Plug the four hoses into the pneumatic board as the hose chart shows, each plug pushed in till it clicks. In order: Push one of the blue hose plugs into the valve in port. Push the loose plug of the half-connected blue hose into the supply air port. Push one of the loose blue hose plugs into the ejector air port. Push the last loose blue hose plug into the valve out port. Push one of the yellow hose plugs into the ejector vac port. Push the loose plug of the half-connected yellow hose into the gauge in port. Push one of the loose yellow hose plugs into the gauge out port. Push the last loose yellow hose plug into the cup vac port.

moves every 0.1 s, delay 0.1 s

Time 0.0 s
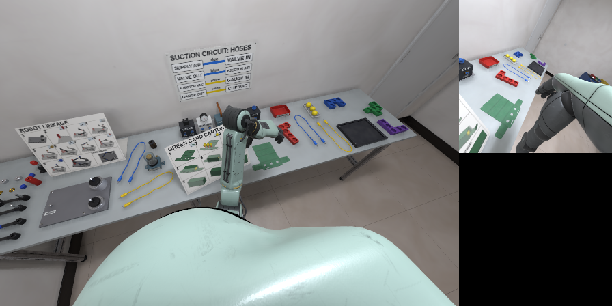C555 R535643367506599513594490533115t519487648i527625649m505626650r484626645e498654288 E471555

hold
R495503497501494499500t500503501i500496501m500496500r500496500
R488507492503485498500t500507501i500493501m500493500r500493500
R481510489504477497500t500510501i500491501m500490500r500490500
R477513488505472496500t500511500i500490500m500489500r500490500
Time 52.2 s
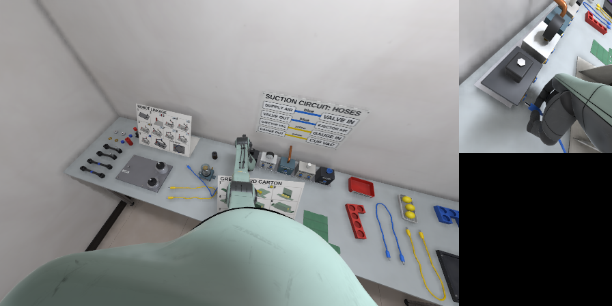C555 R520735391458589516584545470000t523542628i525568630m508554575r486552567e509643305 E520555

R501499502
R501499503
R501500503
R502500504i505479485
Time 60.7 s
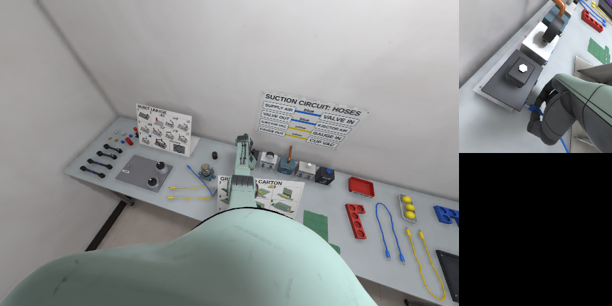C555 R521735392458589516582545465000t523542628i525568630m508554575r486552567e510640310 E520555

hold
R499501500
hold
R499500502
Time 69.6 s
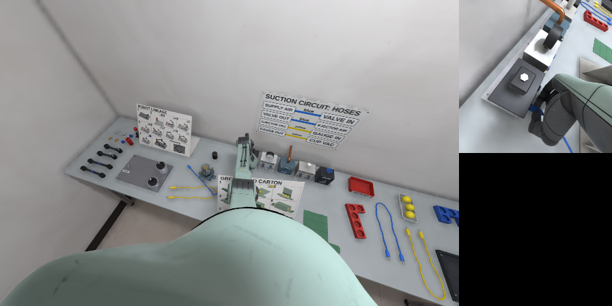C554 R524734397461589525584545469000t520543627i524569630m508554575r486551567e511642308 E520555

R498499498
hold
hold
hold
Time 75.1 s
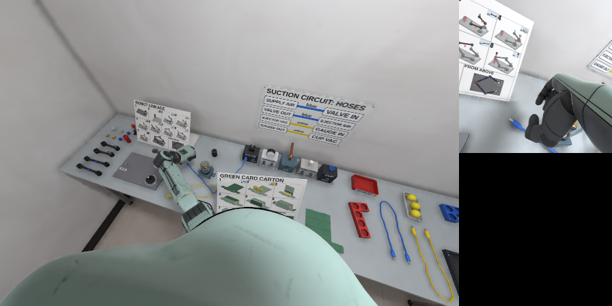C555 R433712391491598519564491577014t522533629i523580630m508552589r487548579e473650285 E520555

R500518500e500521500
R500520500e500521500
R500520500e500521500
R500515500e501521499
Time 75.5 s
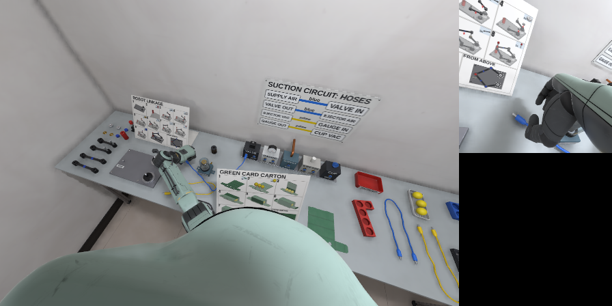C555 R433712391491598519564491576014t522533629i523580630m508552589r487548579e473650285 E520555

Re501514499
R500501500
hold
hold
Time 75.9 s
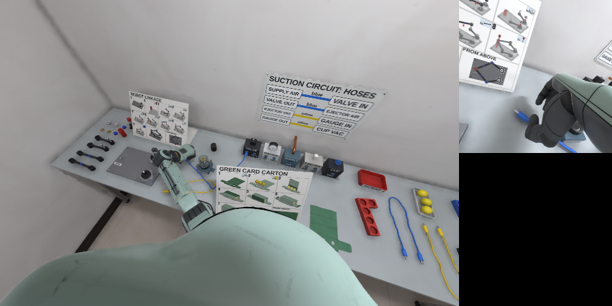C555 R433710391491598519564491576014t522533629i523580630m508552589r487548579e473650285 E520555

hold
R498509503494500498500
R495517506489500495500
R494518508489500494500
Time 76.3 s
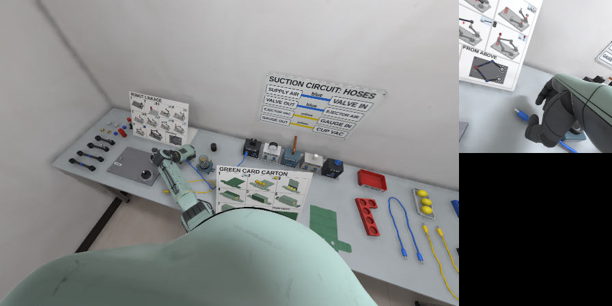C555 R433712392493599515564493577014t522533629i523580630m508552589r487548579e471649288 E520555

R496518506490500495500
R498517503493500497500
R499515501497500499500
R500512500
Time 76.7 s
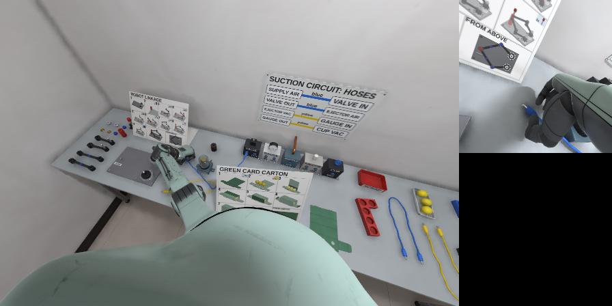C555 R432720393500600501563499577014t522533629i523580630m508552589r487548579e464637299 E520555

R500506500
hold
hold
Rt500503500i500498501
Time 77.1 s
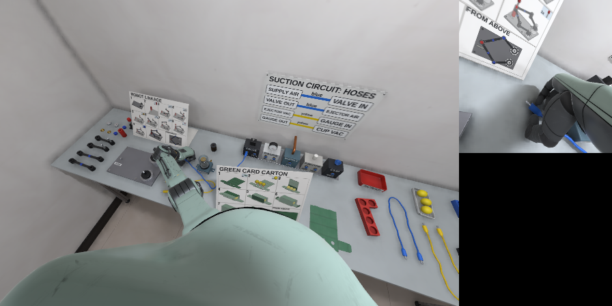C555 R431723394500600500563500577014t522533629i523579630m508552589r487548579e462635302 E520555

Rt500505500i500496501
Ri500496500
R500501499i500495500
Ri501495500
Rt500501500
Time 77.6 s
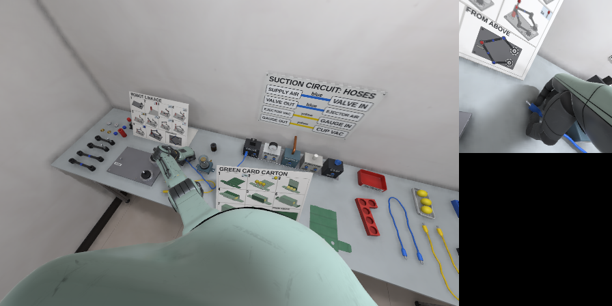C555 R431723394500600500563500577007t522538629i524575630m508552589r487548579e462635301 E520555

Rt500502500i500496500
Rt500503500i500496500
Rt500500499i500499500
Rt501509495i502491495m500500498r500501498
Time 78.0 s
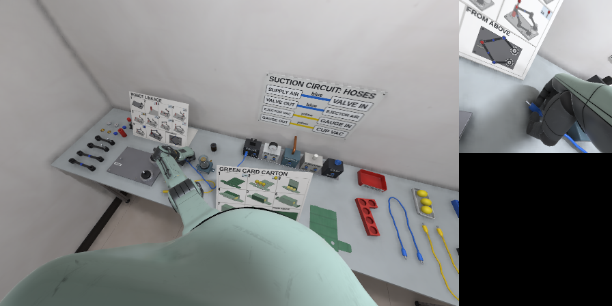C555 R431723394500600500563500577003t522539629i524571630m508552589r487548579e462635301 E520555

Rt502518490i503484490m500500496r500500496
Rt503521489i504480488
Ri502482489m500500496r500500496
Rt504520490i499480488m500500496r500500497
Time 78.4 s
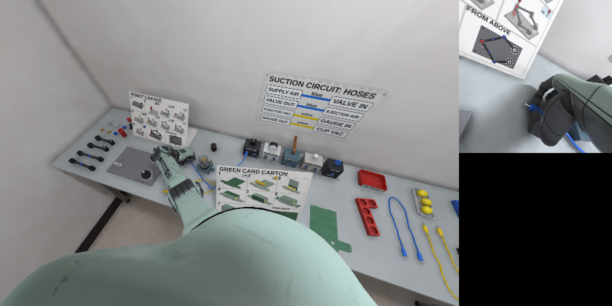C555 R431723394500600500563500577000t521542626i529568629m508552586r487548576e462635301 E520555

Rt505520490i503480488m500500496r500500497
Rm500500496r500501497
Rm500500496r500501497
hold
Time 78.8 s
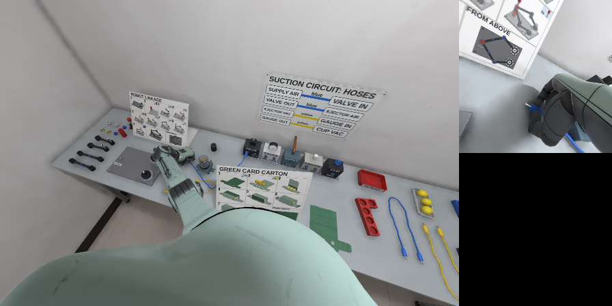C555 R431723394500600500563500577000t520542627i525568630m508553581r487549572e462635301 E520555

Rm500500497r500501497
hold
R500499500m500501498
R500495500r499502499e500493501
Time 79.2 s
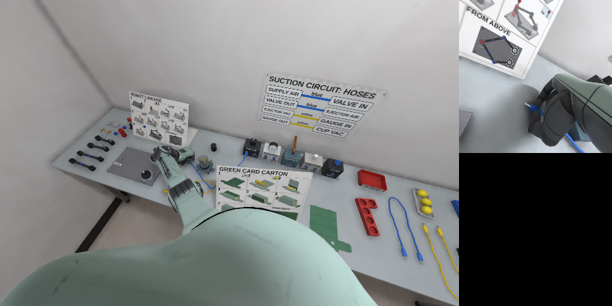C555 R431723394500600500563500577000t521542627i525568630m508553577r487550568e462635301 E520555

R500487500e499485501
R500479500e500480500
R501474500e501481499
R501474499e502481498
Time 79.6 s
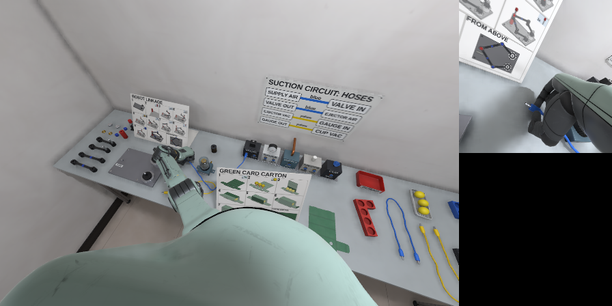C555 R431723394500600500563500577000t521542627i525568630m508554576r486552567e462635301 E520555

R500477500e500479500
R500480500e499478501
R500480500e500478501
R500478500e500479500
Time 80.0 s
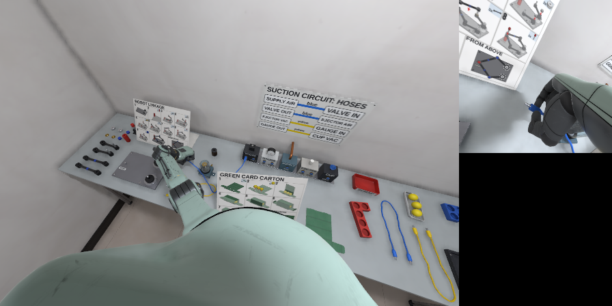C555 R431722394500600500563500577000t521542627i525568630m508554576r486552567e463636301 E520555

R500480500t506521490e499478501
R500487499e498477504
R500495500
hold
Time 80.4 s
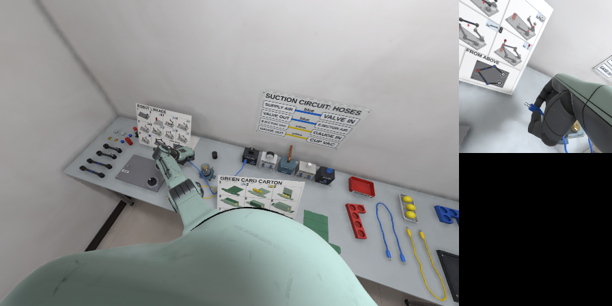C555 R431723394500600500563500577000t521542627i525568630m508554576r486552567e462635302 E520555

hold
hold
hold
hold
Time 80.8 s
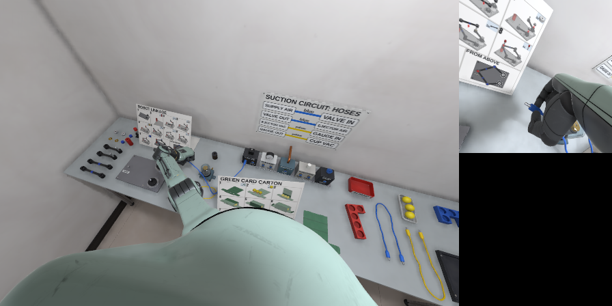C555 R431724394500600500563500577000t521542627i525568630m508554576r486552567e462635302 E520555

hold
hold
hold
R500489497502502501500
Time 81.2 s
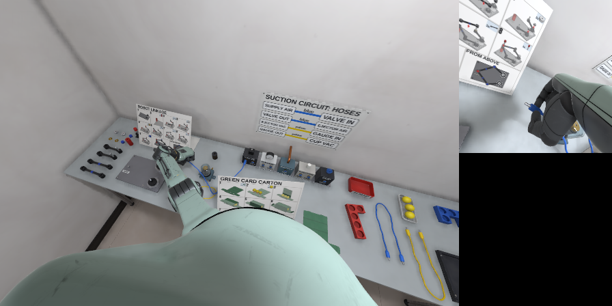C555 R431724394500600500563500577000t521542627i525568630m508554576r486552567e462635302 E520555

R501478495504505502500
R501472493505506503500
R501468492505507504500
R501466492506508504500
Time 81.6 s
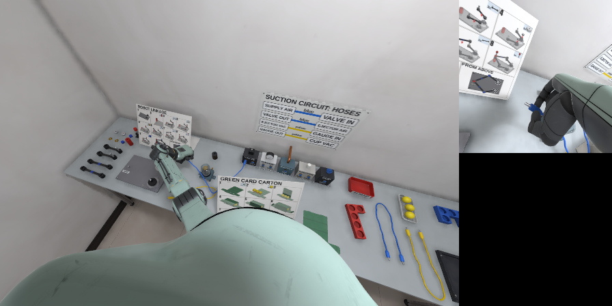C555 R431714392496600507569498573000t521542627i525568630m508554576r486552567e465641296 E520555

R500464492506508504500
R501456492507509505500
R502448492508510506500
R506443494508509506500
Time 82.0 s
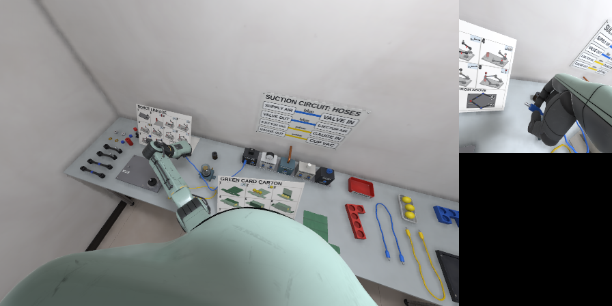C555 R432696389490598519578496563000t521542627i525568630m508554576r486552567e469647288 E520555

R510440497508508506500
R517441503507507504500
R524444509505505502500
R534451513504503500500
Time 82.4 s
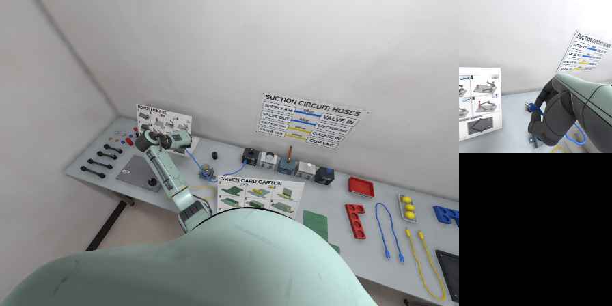C555 R437670389485594531585496553000t521542627i525568630m508554576r486552567e470649287 E520555

R542458514503502498500
R550466513502500496500
R556474512502498495500
R559483508501497494500t507520490i505480486
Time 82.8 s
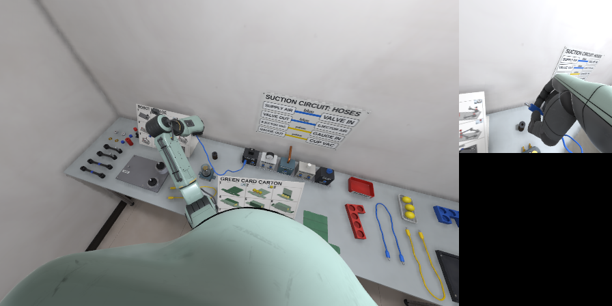C555 R457653395488593535585491552000t521542627i525568630m508554576r486552567e475648291 E520555

R561490504501496493500
R561497500501495493500
R561502494500495492500
R560506489500495492500
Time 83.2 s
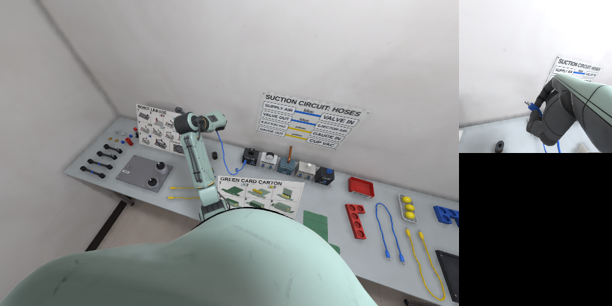C555 R484649396495593535579482558000t524542628i525568630m508554576r486552567e486652289 E520555

R559510486500494492500
R558513485500494492500
R558515484499494492500
R557516483499493492500
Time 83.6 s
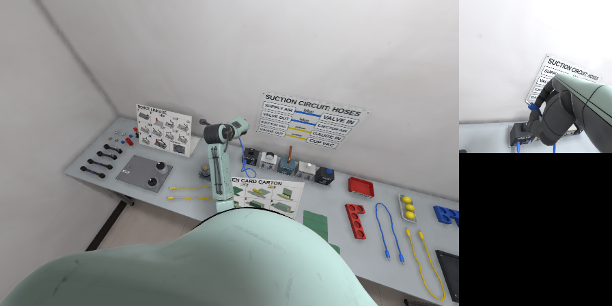C555 R510654390503594534571474566000t525542628i525568630m508554576r486552567e498658279 E520555

R557517482499493493500
R556519482499494493500
R556521483499494493500
R555523484499495495500t502520490
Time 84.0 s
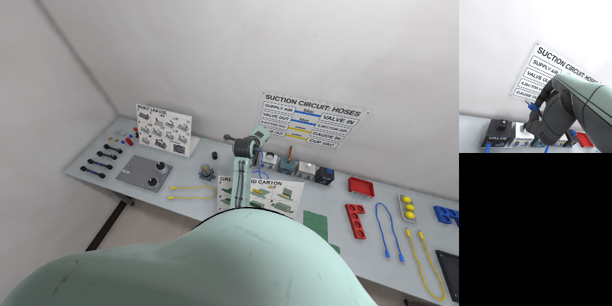C555 R536662382509594533560469574000t525542628i525568630m508554576r486552567e506662266 E520555

R553527484499497496500
R550532483499501499500
R547537484499506502500
R543542486498513507500
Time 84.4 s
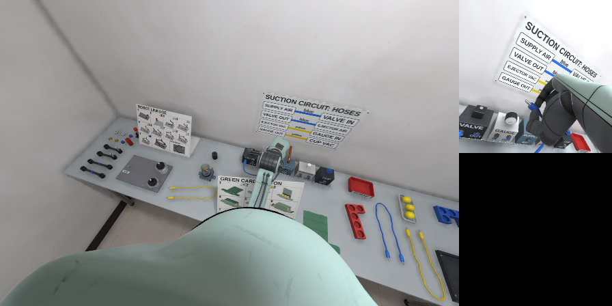C555 R559675375511594531558468575000t525542628i525568630m508554576r486552567e509663258 E520555

R538546488497519512500
R531546491496524515500
R526544493495527516500
R521540495494527515500
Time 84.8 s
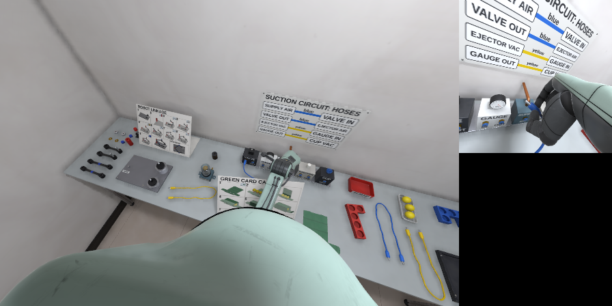C555 R574695370500597525582486556000t525542628i525568630m508554576r486552567e512663259 E520555

R516538496493527515500
R513537497493528515500
R512536497492528514500
R510536497492526513500
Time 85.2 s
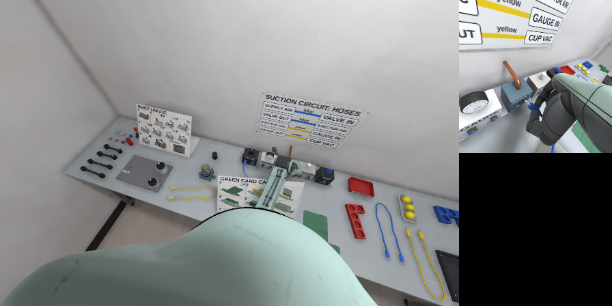C555 R581712367485597519598512518000t524542628i525568630m508554576r486552567e518660270 E520555

R508535497492525513500
R506532497492524512500
R504529497493521510500
R503525500495515507500
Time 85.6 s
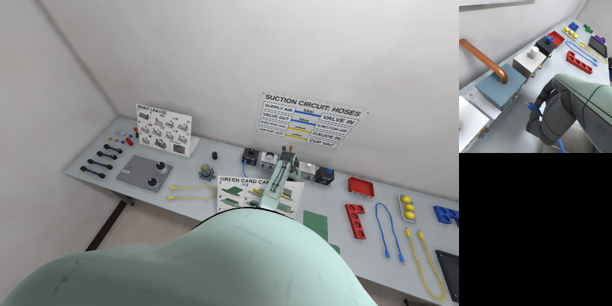C555 R583727366473595516593531479000t524542628i525568630m508554576r486552567e526653283 E520555

R504520506497508504500
R504512508
R502504504499501500500t501520491i505479486
hold
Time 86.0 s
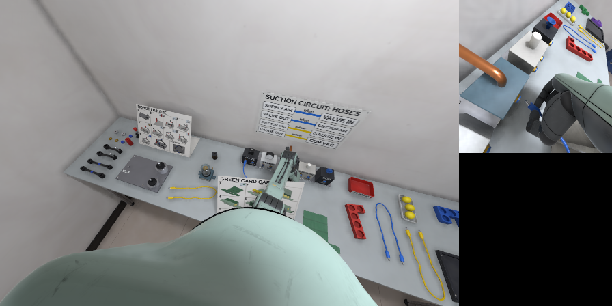C555 R585735368469594516588535467000t524542628i525568630m508554576r486552567e532647293 E520555

hold
hold
hold
R500500502500497500500
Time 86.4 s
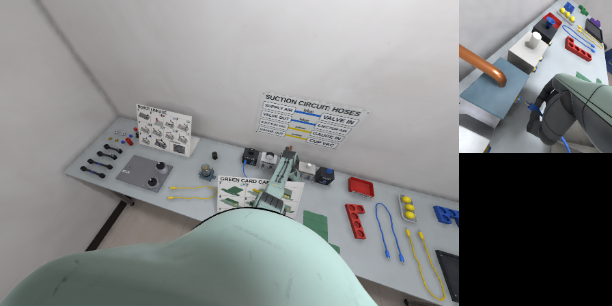C555 R585735368469594515588534467000t523542628i525568630m508554576r486552567e533646294 E520555

R501500504499493500500
R501499504498492501500
R501499503498493501500
R501500502
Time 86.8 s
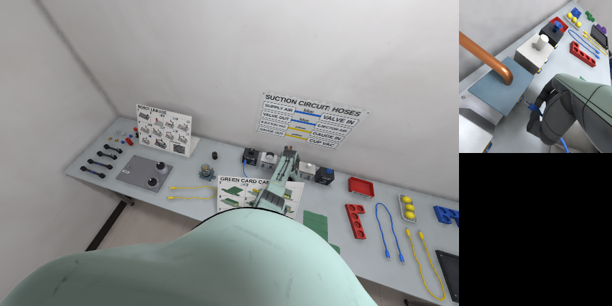C555 R585735369467594511590535474000t523542628i525568630m508554576r486552567e534645295 E520555

hold
hold
R500499500
hold
R501500501
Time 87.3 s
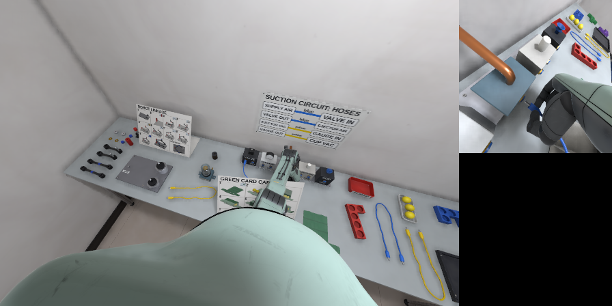C555 R585735369467594510591535476000t523542628i525568630m508554576r486552567e534644296 E520555

R501500502
R501499503
R501499503
R501500503
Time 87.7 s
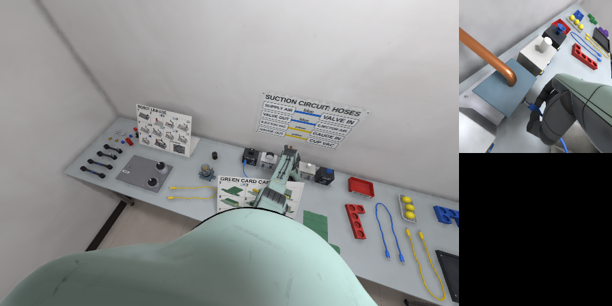C555 R586734370467594510591535476000t523542628i525568630m508554576r486552567e535643297 E520555

R501500504
R502500505
R502500505i505479484
hold
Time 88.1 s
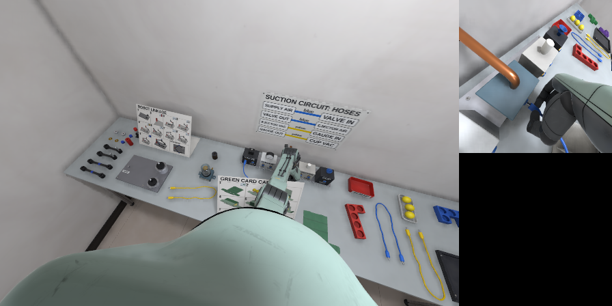C555 R586735372467594509591535476000t523542628i525568630m508554576r486552567e536641300 E520555

hold
R501499505
R502499507
R502499508
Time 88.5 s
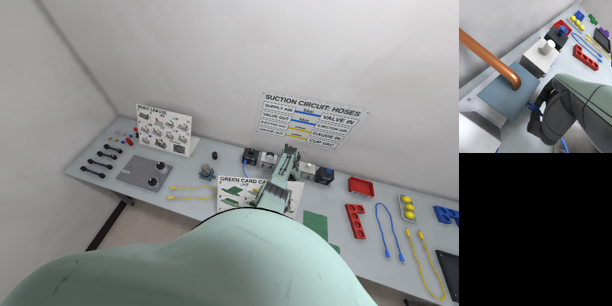C555 R587735373467594509590535476000t523542628i525568630m508554576r486552567e537640301 E520555

R502499509
R502499509
R502498511
R502498511
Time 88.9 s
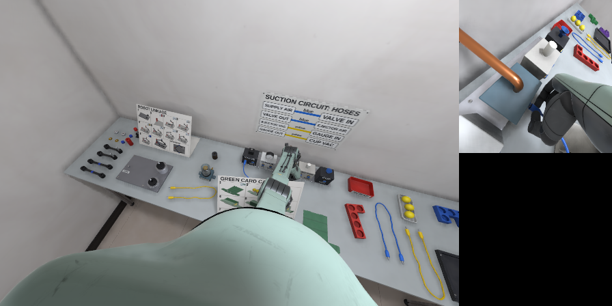C554 R587735375466594510590535475000t521542628i525568630m508554576r486552567e538637304 E520555

R502499509
R502499509
R502499510t504521488i504480487
R502499510500499500500
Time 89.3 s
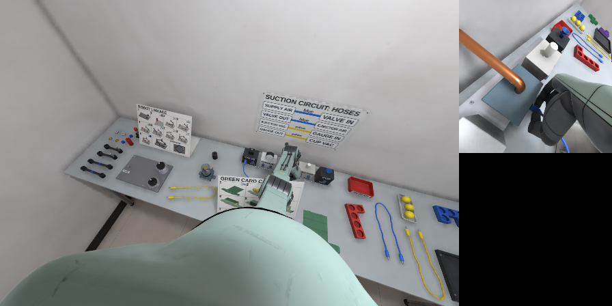C554 R588735376466594509590535475000t521542628i525568630m508554576r486552567e539635306 E520555

R502499509
R501499506
R500499502
R499499499
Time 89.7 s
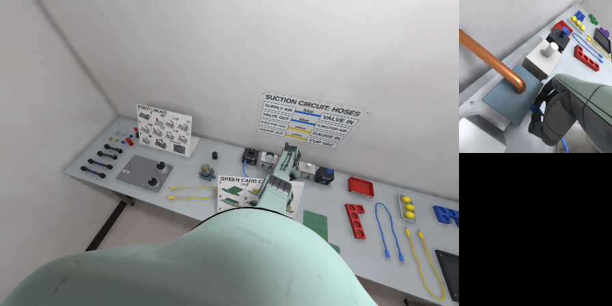C554 R588735375466594510590535475000t520542627i525568630m508554576r486552567e539636306 E520555

R498499498
R498499498
hold
hold
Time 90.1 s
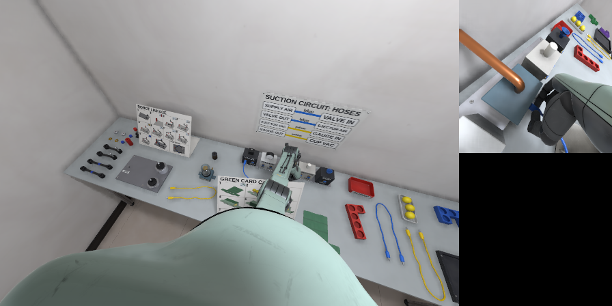C555 R587735374466594509590535475000t522542628i525569630m508554576r486552567e537638302 E520555

R499500500
R499500501t502516492i502484491
Rt501506497i501494497
Rt500499500i499500500
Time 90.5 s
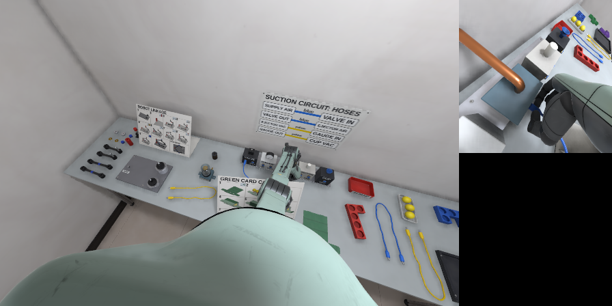C555 R587735374466594509590535475000t522542628i527569630m508554576r486552567e538638303 E520555

hold
Rt500499500i500500499
R500500500i500500499
Rt500497499i500502499
Rt500493501i499507499m500499504r500498503
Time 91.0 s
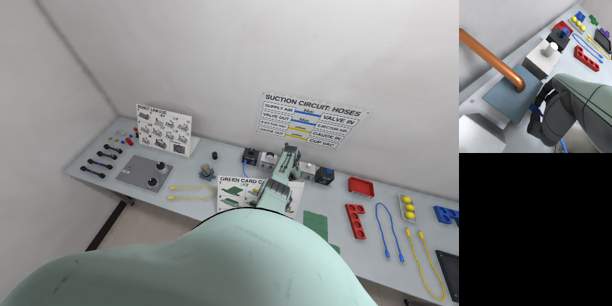C555 R587734374466594509591535476003t522540628i525571631m508554576r486552567e538638303 E520555

Rt500493501i498508500m500500507r501497507
Rt500497501i498505501m500500507r501497508
Rt500501500i499501501m500500507r500499507
Ri500499500m500499506r500500505
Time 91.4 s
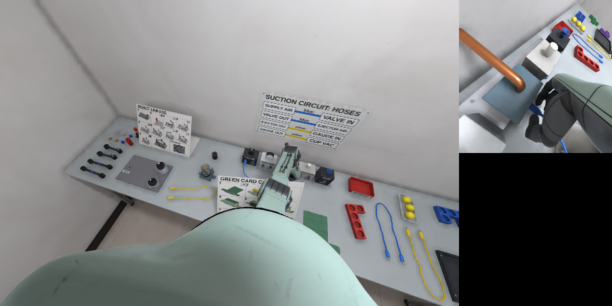C555 R587734374466594509591535476013t522534629i523578630m508553582r487549574e538638303 E520555

Rm500499505
Rm500500503r500500502
hold
R500498499
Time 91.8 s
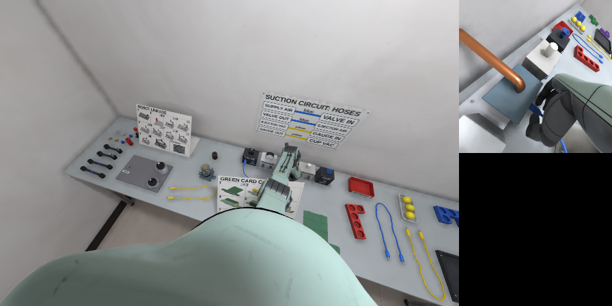C555 R587734374466594509591535476010t522535628i523578630m508552589r487549579e538638303 E520555

R503489496
R505479492500499499500
R505477491502496495500
R505479492504492491500
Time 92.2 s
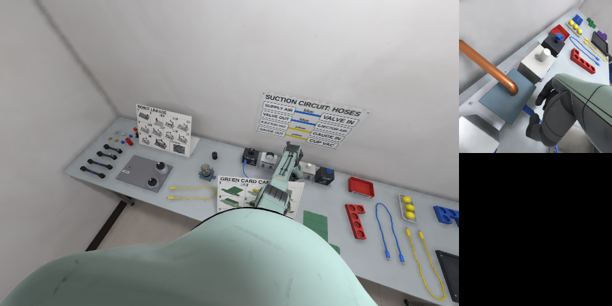C555 R589728372468594509592533477010t522536628i523578630m508552589r487549579e536641299 E520555

R504481493505490489500
R506477495506487487500
R509471497507483483500
R514467499507479480500t501497500i500502500
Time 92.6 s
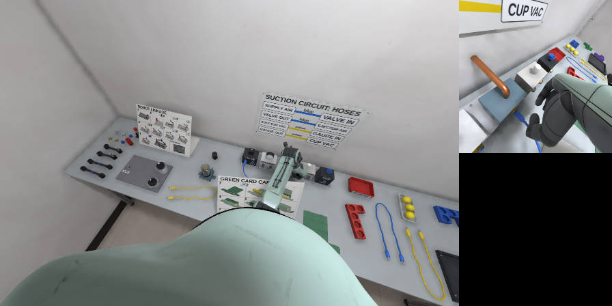C555 R592718370484598513599516496010t522536628i523578630m508552589r487549579e529651286 E520555

R517466500505476480500
R519467499503475481500t500498500
R521469497502475481500
R520473495502476483500
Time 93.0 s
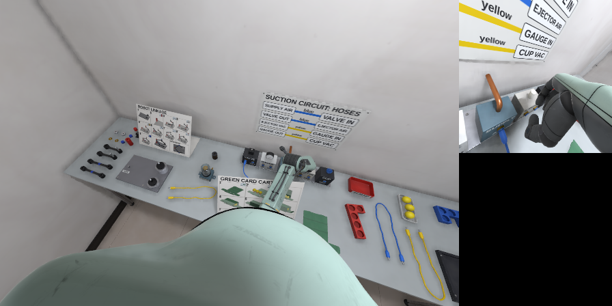C555 R601703370507598518594487532014t522533628i523579630m508552589r487549579e523658275 E520555

R518477492501477486500
R516481489499479489500
R514485486498480491500
R513488484498481492500
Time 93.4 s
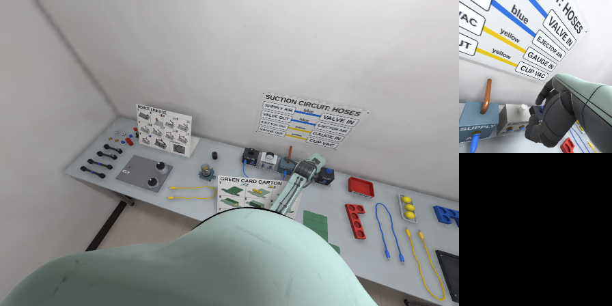C555 R609694366520596522573471561014t522533628i523580630m508552589r487549579e523660267 E520555

R512489482498481492500
R509490480497481492500
R506492477496481493500
R504493475495480494500
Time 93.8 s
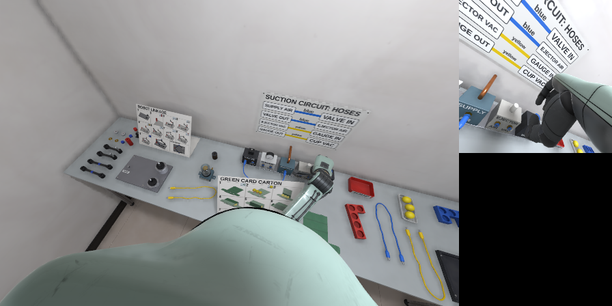C555 R613689358525594524549466581014t522533628i523580630m508552589r487549579e524661262 E520555

R501495471494478494500
R499495467493477493500
R497496462492475493500
R495496458490473493500
